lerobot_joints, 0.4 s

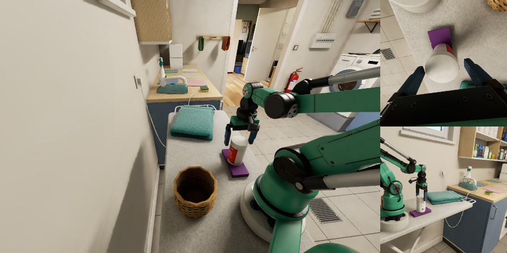R joints 36 -29 117 0 90 9, 149 -108 992, 1 -1 -100, 71 70 0, 76. Camera 56 271 1288, 53 -64 -56, -77 -63 0
{"j1.pos": 35.9, "j2.pos": -28.5, "j3.pos": 117.1, "j4.pos": -0.1, "j5.pos": 89.5, "j6.pos": 9.2, "grip.pos": 100}

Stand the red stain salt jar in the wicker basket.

{"j1.pos": 36.0, "j2.pos": -28.2, "j3.pos": 117.3, "j4.pos": 0.0, "j5.pos": 89.8, "j6.pos": 9.2, "grip.pos": 63}
